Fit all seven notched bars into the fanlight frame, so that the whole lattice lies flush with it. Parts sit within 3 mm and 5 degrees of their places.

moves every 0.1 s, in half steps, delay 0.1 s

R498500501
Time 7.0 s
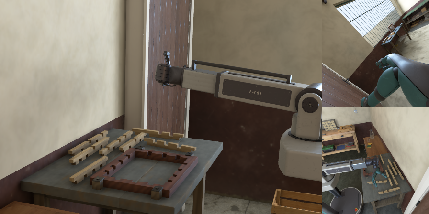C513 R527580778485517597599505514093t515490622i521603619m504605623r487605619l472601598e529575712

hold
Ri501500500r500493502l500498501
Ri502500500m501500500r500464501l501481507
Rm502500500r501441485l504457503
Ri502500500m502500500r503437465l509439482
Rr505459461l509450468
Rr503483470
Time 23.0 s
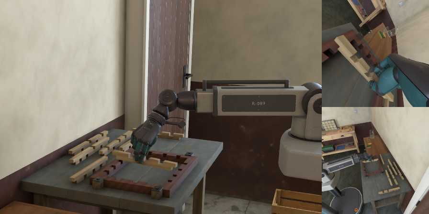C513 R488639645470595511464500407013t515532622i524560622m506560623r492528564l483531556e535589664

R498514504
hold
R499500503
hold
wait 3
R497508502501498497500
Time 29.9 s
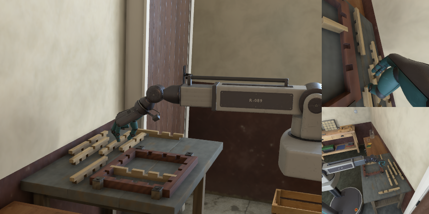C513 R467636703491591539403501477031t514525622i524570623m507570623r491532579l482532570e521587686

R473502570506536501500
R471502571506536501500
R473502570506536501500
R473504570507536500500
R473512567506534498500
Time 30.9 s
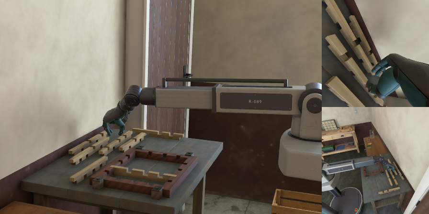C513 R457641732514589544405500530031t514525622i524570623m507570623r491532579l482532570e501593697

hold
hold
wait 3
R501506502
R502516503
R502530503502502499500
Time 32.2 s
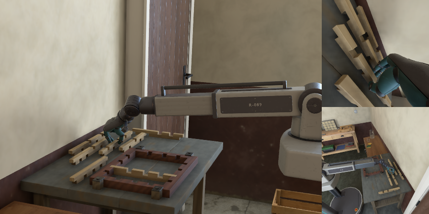C513 R457651733515588545405500531020t515530622i524565623m507565623r491532579l482532570e501601697

R500504500i500494499m500494500
Rt500499500i500495499m500494500
Rt500504499i500499500m500497499
Rt501511496i499497499m499495497r500499497l501500499
Rt502519493i499495499m499494496r500499496l501499496
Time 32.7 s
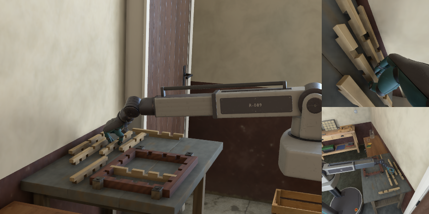C513 R457651733515588545405500531015t515531622i524561623m507561623r491532578l482532570e501602697

Rt502519493i499493498m499492496
R499498503r500499496l502499496
R499484503t502516494m500491496r500499496l502500496
R500466500i498492498r500499496l501500496
R503442493r500499496l501499496
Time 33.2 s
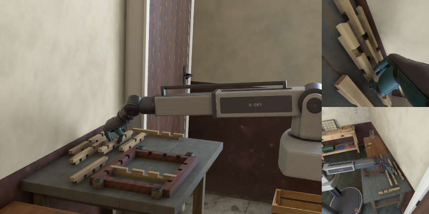C513 R457649733515588545405500531013t515533622i524561622m507561623r492530573l484531564e501601697

R508426483r500499496l500499496
R517444454r500499496
R525470424
R529488407r500499496l500501498
R530496406502500499500
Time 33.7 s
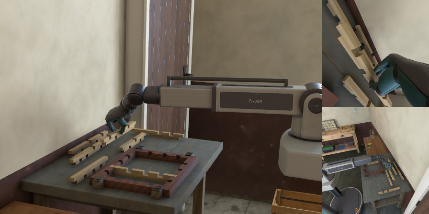C513 R462636717514588545405500530013t515533622i523561623m507561623r492529568l483530559e507589683

R531500408r500500496
R532500405501502497500
R530502406
R530502406i499492498r500500497
R530500406
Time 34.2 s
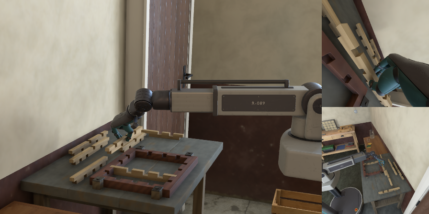C513 R471636691515587547405500531013t515533622i523561623m507561623r492528565l483531557e515589661

R532500405
R531500404500502500500
R529502407502502499500
R528508410
R528514420
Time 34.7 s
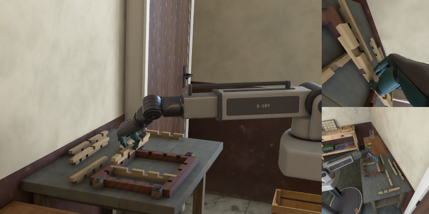C513 R479637665516587548405500532013t515533622i523561623m507561623r492528564l483531557e523590639

R517522447
R506526474
R503518493
hold
hold
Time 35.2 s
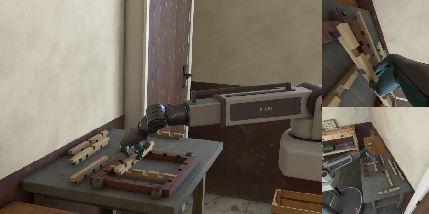C513 R482641657516587547405500532013t515533622i523561623m507561623r492528564l483531557e526593632

hold
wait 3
R497506502498498501500
R497510502496496505500
R499512503
R499512503
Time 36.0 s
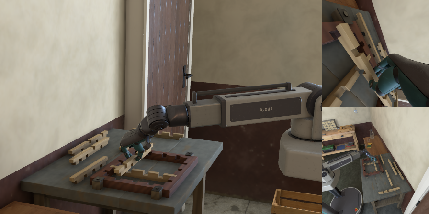C513 R481643657513588546405499530013t515533622i523561623m507561623r492528564l483531557e527595633

R499514503
R499514503
R499516503
R499516503
R499512503
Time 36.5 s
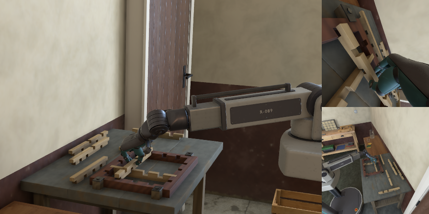C513 R481647657513588546405499530013t515533622i523561623m507561623r492528564l483531557e527598633

R498508501
R498504501
hold
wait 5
R501502502
R502502503504500499500
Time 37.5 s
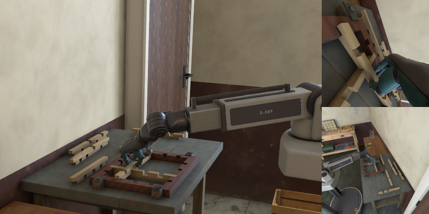C513 R481649657513588546405499530013t515533622i523561623m507561623r492528564l483531557e526599633

hold
R498502501503500501500
hold
R498502501
R500502500
